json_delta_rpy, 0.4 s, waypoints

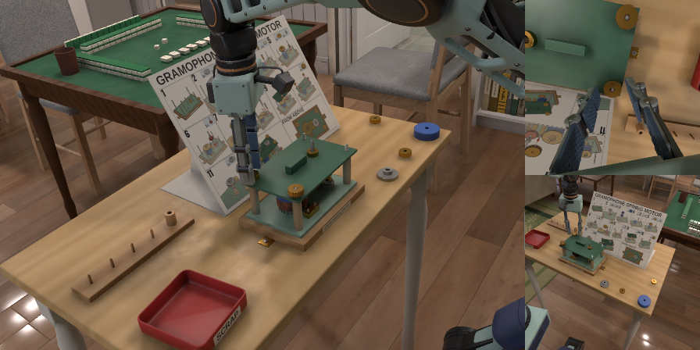R 552 -27 130, 0 -1 -100, -17 98 -1, 42. Camera 189 698 611, 36 -77 -53, -92 -37 -10

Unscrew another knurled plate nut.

{"arm": {"position": {"x": -0.2, "y": -0.4, "z": -6.4}, "rotation": {"roll": 0.0, "pitch": -0.1, "yaw": 0.0}}}
